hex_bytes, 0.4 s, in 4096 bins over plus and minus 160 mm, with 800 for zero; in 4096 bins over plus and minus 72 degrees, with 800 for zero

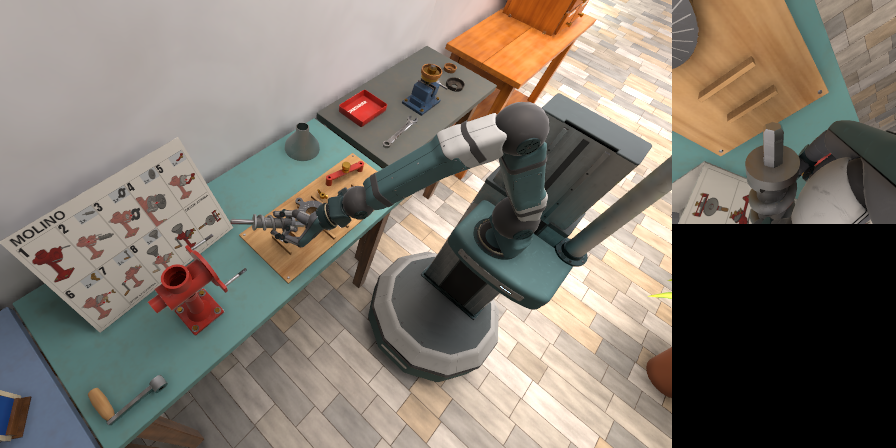R -81 809 528, -93 15 35, -8 81 -58, 21, tips 17 22 124, 15 72 125, 6 45 63. Base. Camera 944, 8 83 55, 100 -9 0

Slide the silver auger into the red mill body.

62580486E7C463659EF057EE7FC7F8800800800800800800800800800
